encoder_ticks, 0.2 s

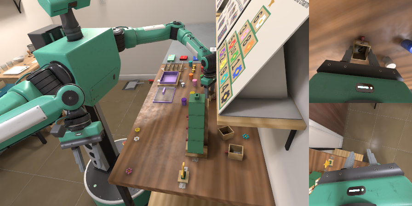R joints 117 83 -104 139 -102 105 -72, 408 -426 247, 24 -35 -91, -84 -55 -1, 40. L joints 80 52 -95 96 82 -78 25, 599 312 29, 1 0 -100, -35 -94 -1, 47. Torso joints 606. Base. Camera 781 -629 697, -41 69 -59, 90 41 -14
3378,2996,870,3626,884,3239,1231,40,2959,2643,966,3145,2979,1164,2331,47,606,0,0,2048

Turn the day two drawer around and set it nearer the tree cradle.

3379,2996,870,3625,885,3240,1230,40,2979,2644,953,3149,2990,1163,2333,37,605,0,0,2048
